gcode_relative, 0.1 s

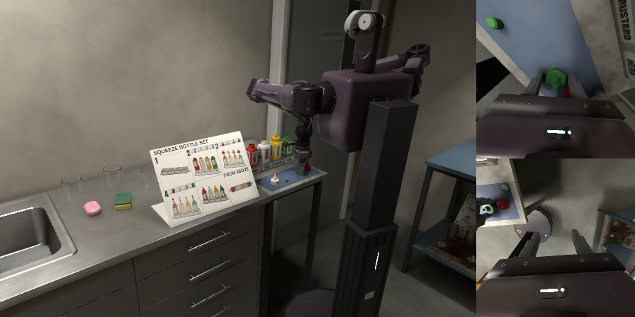R 402 -240 207, 0 0 -100, 26 -97 0, 64. L 377 17 19, -1 0 -100, 93 -37 0, 52. Base. Camera -947 912 751, 85 -36 -39, -38 -92 1

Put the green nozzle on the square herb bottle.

T2 G91 G1 X0.0 Y0.0 Z0.0 A0.0 B0.0 C0.0 S29.4
